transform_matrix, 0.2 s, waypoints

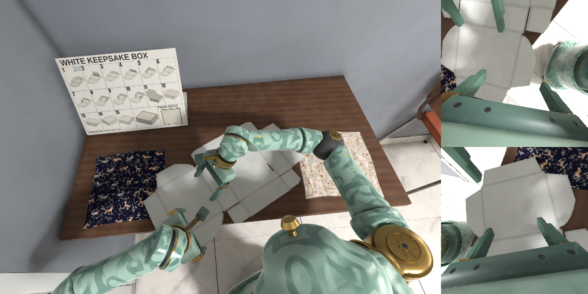R 527 32 63, -7 56 -82, 99 11 0, 89. L 412 128 87, 22 -24 -95, -98 -8 -21, 110. Base. Camera 270 90 764, 45 -21 -87, -46 -89 -2
right matrix: -0.091 0.994 -0.068 0.527 0.818 0.114 0.563 0.032 0.567 -0.004 -0.823 0.063; gripper: 0.089
left matrix: 0.023 -0.975 0.220 0.412 -0.968 -0.076 -0.237 0.128 0.248 -0.208 -0.946 0.087; gripper: 0.110
base: 0.000 0.000 0.000

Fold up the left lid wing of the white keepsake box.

right matrix: -0.073 0.996 -0.056 0.529 0.816 0.092 0.571 0.040 0.574 -0.004 -0.819 0.039
left matrix: 0.026 -0.975 0.222 0.414 -0.968 -0.080 -0.237 0.123 0.249 -0.209 -0.946 0.057
base: 0.000 0.000 0.001
